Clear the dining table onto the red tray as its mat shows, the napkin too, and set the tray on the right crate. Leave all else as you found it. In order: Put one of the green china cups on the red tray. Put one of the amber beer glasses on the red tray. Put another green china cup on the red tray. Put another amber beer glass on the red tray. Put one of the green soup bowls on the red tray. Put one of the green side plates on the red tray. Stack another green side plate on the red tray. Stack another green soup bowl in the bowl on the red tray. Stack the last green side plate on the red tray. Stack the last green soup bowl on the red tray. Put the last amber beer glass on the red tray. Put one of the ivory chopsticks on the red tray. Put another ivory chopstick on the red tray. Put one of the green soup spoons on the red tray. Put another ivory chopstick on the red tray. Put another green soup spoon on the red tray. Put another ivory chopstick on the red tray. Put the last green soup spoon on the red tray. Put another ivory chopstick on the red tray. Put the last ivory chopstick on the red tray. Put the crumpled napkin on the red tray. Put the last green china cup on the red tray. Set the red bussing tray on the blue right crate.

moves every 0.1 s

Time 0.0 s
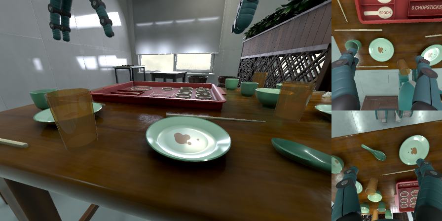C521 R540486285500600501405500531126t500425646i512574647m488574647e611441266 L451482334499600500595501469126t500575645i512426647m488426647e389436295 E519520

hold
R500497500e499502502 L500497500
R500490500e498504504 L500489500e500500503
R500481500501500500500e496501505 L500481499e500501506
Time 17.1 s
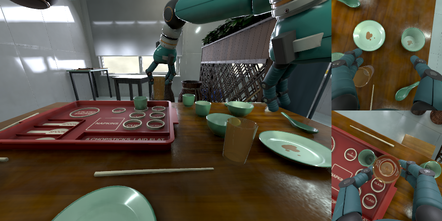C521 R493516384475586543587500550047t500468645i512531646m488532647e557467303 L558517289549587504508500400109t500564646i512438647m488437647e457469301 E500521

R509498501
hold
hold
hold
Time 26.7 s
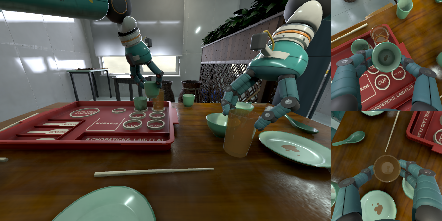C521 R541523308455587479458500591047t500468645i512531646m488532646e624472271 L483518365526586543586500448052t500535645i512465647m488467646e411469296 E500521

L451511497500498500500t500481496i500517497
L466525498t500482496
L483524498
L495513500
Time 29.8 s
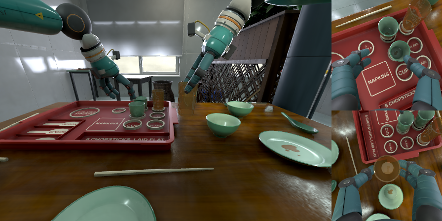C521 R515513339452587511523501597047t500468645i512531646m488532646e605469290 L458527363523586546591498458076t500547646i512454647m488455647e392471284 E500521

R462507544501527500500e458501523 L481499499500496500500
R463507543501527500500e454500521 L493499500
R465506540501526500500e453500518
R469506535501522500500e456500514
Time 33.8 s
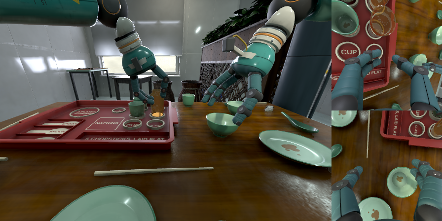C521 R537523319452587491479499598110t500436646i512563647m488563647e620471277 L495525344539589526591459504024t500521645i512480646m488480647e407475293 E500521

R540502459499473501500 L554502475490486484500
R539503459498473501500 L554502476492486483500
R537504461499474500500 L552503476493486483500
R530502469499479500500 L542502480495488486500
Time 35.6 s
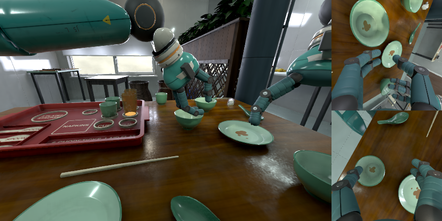C521 R558525297462587468436500577110t500436646i512563647m488563647e631466261 L525526331558577527569436533026t500522645i512479646m488479647e420487296 E500521

B490500460
B495500478
hold
hold
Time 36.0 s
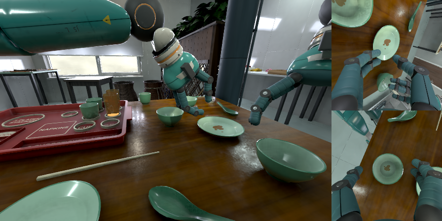C521 R558524297461587468436499577110t500436646i512563647m488563647e631466261 L525526331558577527569436533026t500522645i512479646m488479647e420487296 E500521

R500500500
hold
hold
hold
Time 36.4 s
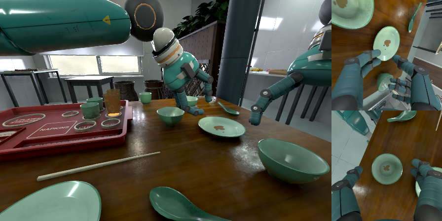C521 R558524297462587468436500577110t500436646i512563647m488563647e632466261 L525526331558577527569436533026t500522645i512479646m488479647e420487296 E500521

L500500500
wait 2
R500510500 L500510500
R500520501 L501521500
R500524501 L502530499
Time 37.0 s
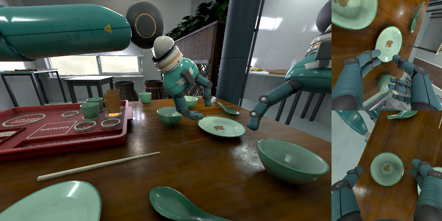C521 R558529297462587468436500577110t500436646i512563647m488563647e631468262 L525530331558577527569436533026t500522645i512479646m488479647e420490295 E500521

R501522500 L502533499
R500517499 L504529501
R500512499 L506522502
R500507500 L507515503
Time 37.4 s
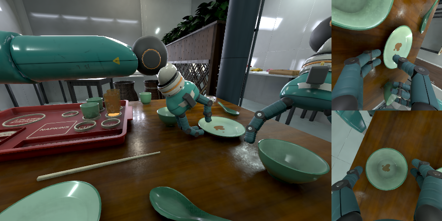C521 R558536297462587468436500577110t500436646i512563647m488563647e631472262 L527543331558577527569436533026t500522645i512479646m488479647e422497293 E500521

L506509503
R500500500500499500500 L503504501
L501501500
hold
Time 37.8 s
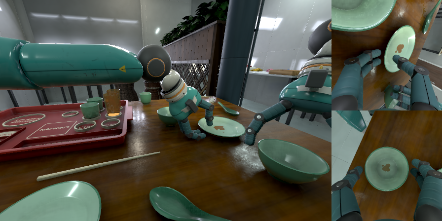C521 R558537297462587468435500576110t500436646i512563647m488563647e631472262 L529545332558577527569436533025t500522645i512479646m488479647e424498293 E500521

hold
Rt500509500i500492500m500492500 L500501500t500495500i500504500m500505500
Rt500513500i500488500m500488500
R500501500i500489500m500489500 L500502500t500495500i500504500m500505500
R500502500t500507500i500489500m500489500 Lt500495500i500505500m500505500
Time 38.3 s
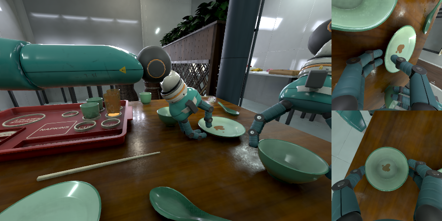C521 R558537297462587468435500576088t500447646i512552647m488552647e631472262 L529546332558577527569436533016t500517645i512483646m488484647e424498293 E500521

Rt500504500i500495500m500495500 L500501500t500495500m500505500
R500501500t500491500i500501500m500495500 L500501500t500495500i500504500m500505500
R500502500t500507501i500490500m500492500 L500502500t500495500i500505500m500505500
R500500500t500524499i500479499m500481499 Lt500495500m500505500
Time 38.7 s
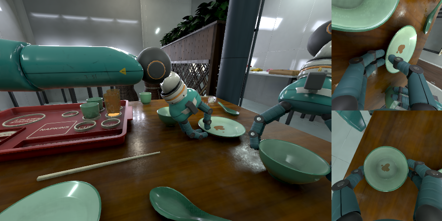C521 R558538297462587468435500576085t500446646i512549647m488546647e631473262 L529546332558577527569436533005t500511646i512488646m488490647e424499293 E500521

R500491500t500538496i500470497m500472497 L500501500t500495500i500505500m500505500
R497481500500499500500t500533496 L500501500t500501500i500505500m500506500
R483482500500494500500t500533495i500469496m500470495 L500502500t500501500i500505500
R468488500500488500500t500530496i500471496m500473496 L500501500t500499499i500502500m500502499
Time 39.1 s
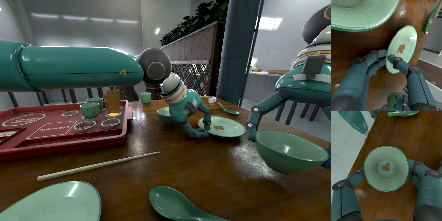C521 R553532297464587465430500572080t500450646i512549647m488546647e629472264 L529547332558577527569436533001t500511646i512493647m488494647e424499293 E500521

R464495499500487500500t500527497i500473497m500475497 L500491500t500484493i500508496m500509495
R470499499500489500500t500523498i500477498m500479498e480509525 L500477500t500473485i500516491m500517490
R483500499500494500500t500520499i500479498m500481498 L500460500t500466478i500524486m500525485
Rt500517500i500481499m500483499 L499449500500499500500e497471510
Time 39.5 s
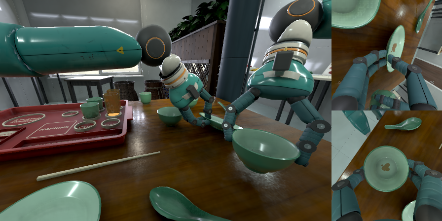C521 R543531296469587461421500562081t500449645i512549647m488546647e621476275 L528534332558577527569436533000t500508645i512494646m488494646e423494295 E500521

Rt500516500i500483499 L495442500500494500500e496467509
R500499500t500515500m500485499 L488443500500488500500t500469479e493469506
Rt500514500 L471454502500481500500
Ri500484499m500486499 L454469504500477500500
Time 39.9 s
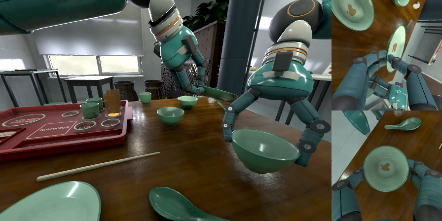C521 R543531296469587461422500562082t500448645i512548647m488546647e621476275 L519513333550577540561436547000t500508645i512494646m488494646e419482297 E500521

Rt500514500 L444483505500476500500
L440494506500475500500
L439498506500475500500
Rt500514500 L439499506500475500500e465494482
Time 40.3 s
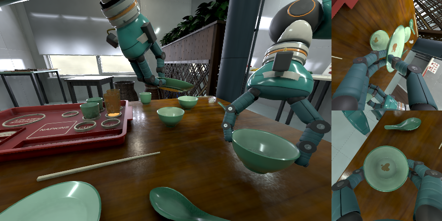C521 R543531296469587461422500562082t500448645i512548647m488546647e621476275 L492509335533577556539436566000t500508645i512494646m488494646e404479291 E500521

Ri500485499 L439499507500475500500e467492481
L440498507500475500500e471492481
Rt500513500m500487499 L440498506500475500500e473492480
L440498506500475500500
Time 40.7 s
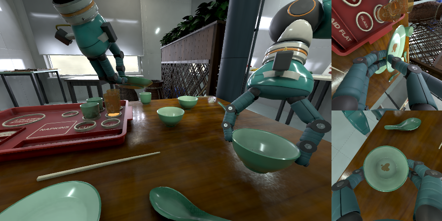C521 R543531296469587461422500562082t500448645i512548647m488546647e621476275 L465508338510577564511436576000t500508645i512494646m488494646e390475282 E500521

L440498507500475500500
L440498508500475500500
L440498507500476500500
L440498507500476500500e483488481
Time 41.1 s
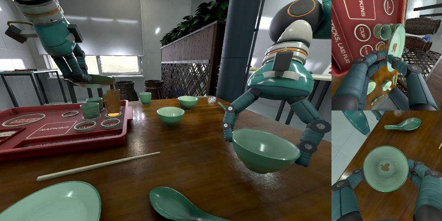C521 R543531296469587461422500562082t500448645i512548647m488545647e621476275 L438508341486577563483436575000t500508645i512494646m488494646e381472273 E500521

L440498507500475501500
Ri500487499m500488499 L439498508500475501500
L440497508500475500500
Rt500512500 L440497508500475500500
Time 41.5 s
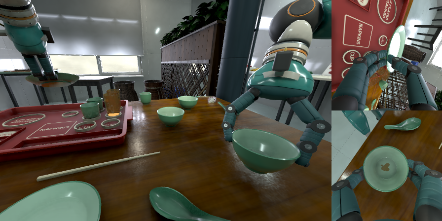C521 R543531296469587461422500562082t500448645i512548646m488545647e621476275 L411507344464577553456436563000t500508645i512494646m488494646e375468266 E500521

L440500508500475500500
L441505508500475501500
L449521507500477501500e500505500
Rt500512501i500488500m500490500 L460537505500479501500
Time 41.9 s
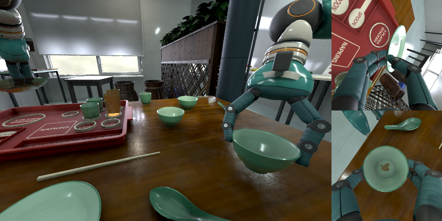C521 R543531296469587461422500562082t500447645i512548646m488545647e621476275 L386513347447577536436436543000t500508645i512494646m488494646e374469264 E500521

L477547503500487500500
Rt500511501 L492547501
Rt500512501m500490499 L499533500501500501500
Rt500513501i500487500m500489499 L500516500
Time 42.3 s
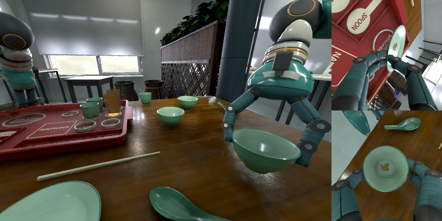C521 R543531296469587461422500562082t500447645i512548647m488545647e621476275 L382529347444577532433436538000t500508645i512494646m488494646e375476265 E500521

L501507500
L501503500
Rt500514500i500486499m500488499
hold
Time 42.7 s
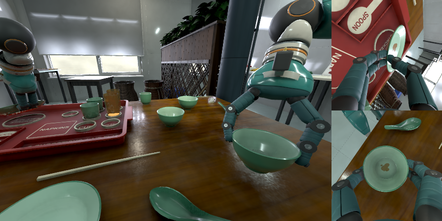C521 R543531296469587461422500562082t500448645i512548647m488545647e621476275 L382531347444577532434436538000t500508645i512494646m488494646e376477265 E500521

hold
L499509500
L497519500
L498523500
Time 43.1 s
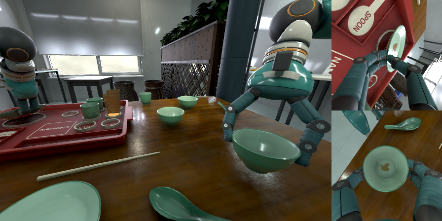C521 R543531296469587461422500562082t500448645i512548647m488545647e621476275 L381536347444577532434436538000t500508645i512494646m488494646e376479265 E500521

L499521500
L500517500
L500513500
hold
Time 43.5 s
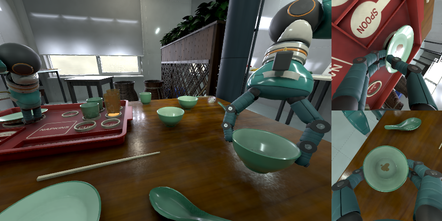C521 R543531296469587461422500562082t500448645i512548647m488545647e621476275 L381543347444576532434436538000t500507645i512494646m488494646e377483266 E500521

L500502500
hold
hold
R497495516500508500500 L499499501t500483491i500513494m500513494
R494490534500517500500 L498498501t500499500i500501500m500501500
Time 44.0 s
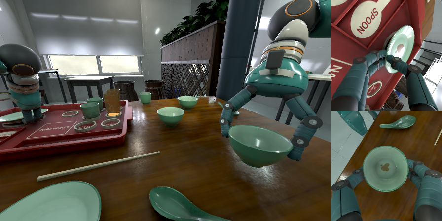C521 R542530301466587464427500569082t500448645i512548647m488545647e621476275 L381543347444576532434435538000t500507645i512493646m488494647e377483266 E500521

R491486548500524500500 L497498502t500502500i500499500m500499500
R490484556500528500500 L498498501t500503500i500498500m500498500
R489483559500530500500e485493516 L504498497t500503499i500497499m500497499
R488483559501530499500 L510499494t500507499i500493499m500492499
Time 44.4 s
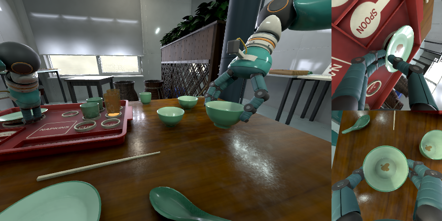C521 R537522325454586480462501592082t500448645i512548647m488545647e616474281 L382542347444576532434436538004t500511645i512490646m488490647e376483265 E500521

R488483560501530499500 L513498493t500506500i500494500m500492499
R488482560501531500500 L513495493t500505501m500494500
R488482560501531500500 L513489494500503500500
R488482559501530500500e473488519 L516483495500508500500m500500501
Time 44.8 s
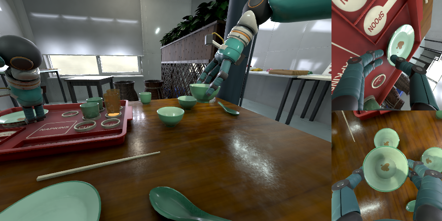C521 R531515352450587502507501600082t500448645i512548647m488545647e606472289 L388538344445576535435435540015t500517645i512485646m488484646e376482265 E500521

R488482559501530499500 L528485494500518500500
R488483557501530499500 L540490493500527500500i500499500e492487491
R489486548501525500500 L547494493500532500500e492488491
R492489536502518500500 L548494494500534500500
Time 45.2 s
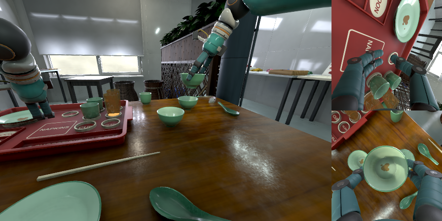C521 R527508375455587521545501589082t500448645i512548647m488545647e591466297 L406534342464576554457435563016t500517645i512484646m488484647e373477262 E500521

R496494519502510499500 L548494492500534500500
L548493491500534500500
L547494489500534500500
L546495487500534499500
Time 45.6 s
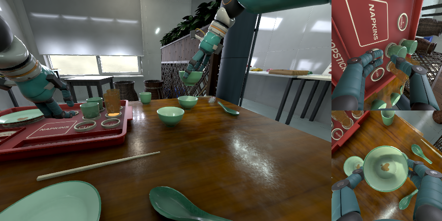C521 R526507378457587525550500587082t500448645i512548647m488545647e587465299 L428531338495576564494436576016t500517645i512484646m488484647e371474259 E500521

L545496484500534499500e496489494
R500500500 L544497481500534500500e498489497
L542497478500534500500
L541498476500534500500
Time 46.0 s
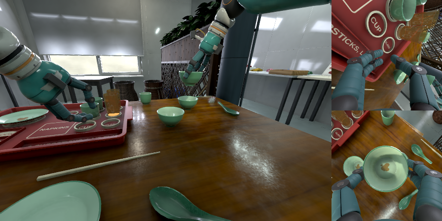C521 R526507378457587525550500587082t500448645i512548647m488545647e587465298 L448530329527577558533436569016t500517645i512484646m488484647e370470257 E500521

L540498473500534500500
L538499471500534500500
L537499470500534500500
L538500470500534500500e507498513
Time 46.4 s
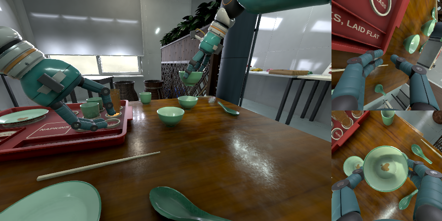C521 R526507378457587525550500587082t500448645i512548647m488545647e587465298 L465530316552577537563436545016t500517645i512484646m488484647e371469259 E500521

L538500470500534500500e509501517
L538500469500534500500e513506521
L538500469500534500500e517511525
L538500470501534500500e522514528
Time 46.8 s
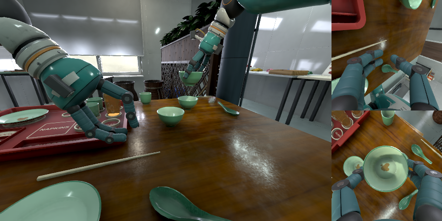C521 R526507378457587525550500587082t500448645i512548647m488545647e587465299 L482530302564577507576436508016t500517645i512484646m488484647e377471268 E500521

L539500469500535500500e527518531
L539500469500535500500e533518533
L540500469500534500500e540517535
L540500469500534500500e546515534
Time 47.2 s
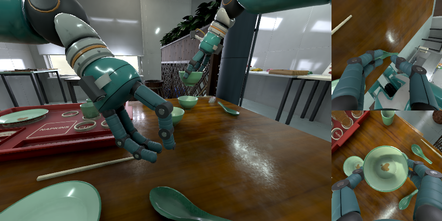C521 R526507378457587525550500587082t500448645i512548647m488545647e588465298 L500530288558577474570436469016t500517645i512484646m488484647e391479282 E500521

L539500469500534500500e552514532
L537501471500532500500e555512528
L528508478500523500500e544512519
L517512487500514500500
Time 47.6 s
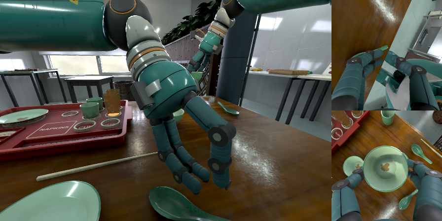C521 R526507378457587525550500587082t500448645i512548647m488545647e587465298 L513532276543577452552436444016t500517645i512484646m488484647e413484294 E500521

L507509494500507500500
L502503499
hold
hold
hold
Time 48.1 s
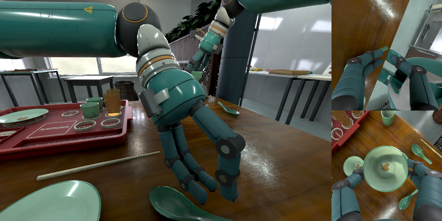C521 R526507378457587525550500587082t500448645i512548647m488545647e588465298 L515534276541577451550436442016t500517645i512484646m488484647e417486295 E500521

hold
B501501504
B502505514
B504512528
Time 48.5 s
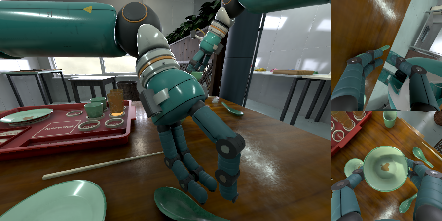C521 R526507378457587525550500587082t500448645i512548647m488545647e589465297 L514534276541577451550436442016t500517645i512484646m488484647e418486296 E500521

B506518541
B508522553
B509526563
B509528569
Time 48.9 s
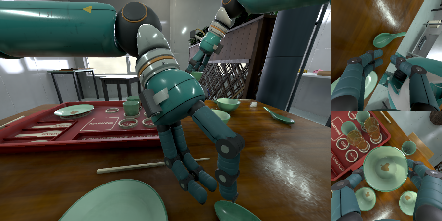C521 R526507378457587525550500587082t500448645i512548647m488545647e591465295 L514534276541577451550436442016t500517645i512484646m488484647e420486297 E500521

B509529572
B510529571
B509528568
B508525561
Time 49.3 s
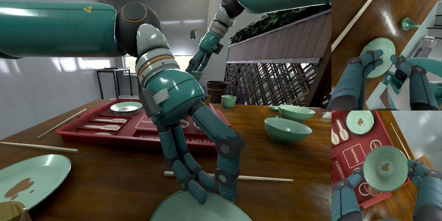C521 R526507378457587525550500587082t500448645i512548647m488545647e591465296 L514534276541577451550436442016t500517645i512484646m488484647e420486297 E500521

B507521552
B506517540
B504511526
B502505512
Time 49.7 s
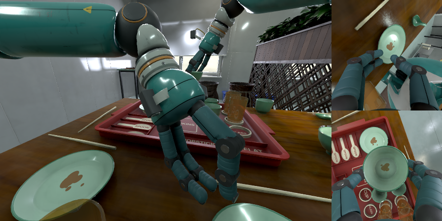C521 R526507378457587525550500587082t500448645i512548647m488545647e589465298 L515534276542576451550435442016t500517645i512484646m488484647e418486295 E500521

hold
R502499500500500501500
hold
R499500500
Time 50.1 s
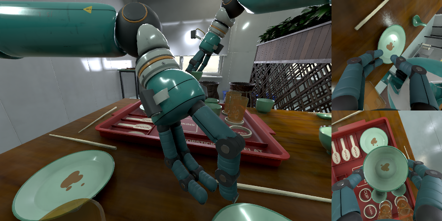C521 R526507378457587525550500587082t500448645i512548647m488545647e587465299 L514534276541577451550436442016t500517645i512484646m488484647e417486295 E500521

hold
hold
R499513500 L500510501t500503500i500498500m500497499
R498528500 L500520501t500505500i500495500m500495499
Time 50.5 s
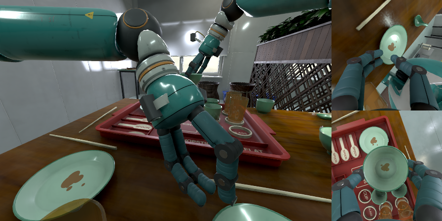C521 R526511378457587525550500587082t500448645i512548647m488545647e587467299 L514537276541577451550436442018t500518645i512483646m488483647e417487295 E500521

R497541500 L502522499m500495500
R497546500 L505519497
R498545499 L505515495
R498537500 L504510495
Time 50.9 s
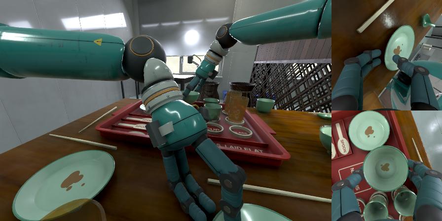C521 R525530378457587525550500587082t500448645i512548647m488545647e586477298 L516544274541577451550436442025t500522645i512479646m488479647e418492294 E500521

R499526500 L502505497
R500516499e498505501 L501501499
R501507500
R500503500
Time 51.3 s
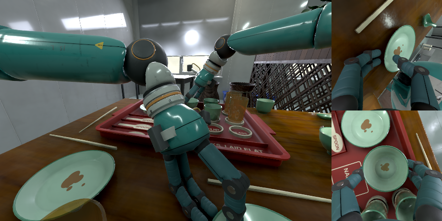C521 R524536379456586525550500587082t500448645i512548647m488545647e585480298 L517545274541577451550436442026t500522645i512479646m488479647e419493294 E500521

Rt500513501i500488499m500490499
hold
R500503500t500509501i500491500m500493500 Lt500496500i500503500m500504500
Rt500503500i500497500m500497500 L500501500t500495500i500504500m500505500
R499502500t500499500i500501500m500501500 Lt500495500i500504500m500505500
R499501500t500498500i500502500m500502500 L500501501t500495500i500504500m500505500
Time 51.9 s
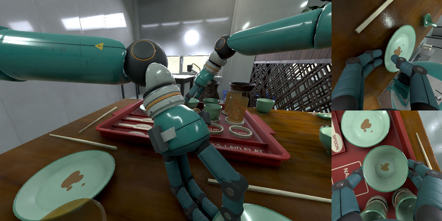C521 R524536379456586525550500587084t500446645i512549646m488546647e585480298 L517545274541577451550436442018t500518645i512482646m488483647e419493294 E500521

R499498500t500497500i500503500m500503500 L500501501t500495500i500504500m500505500
R499485500t500496500i500504500m500504500 L500502500t500495500i500504500m500505500
R500470500t500492500i500509500m500513500 Lt500495500i500504500m500505500
R502456500t500493500m500514499 L500501500t500495500i500504500m500505500
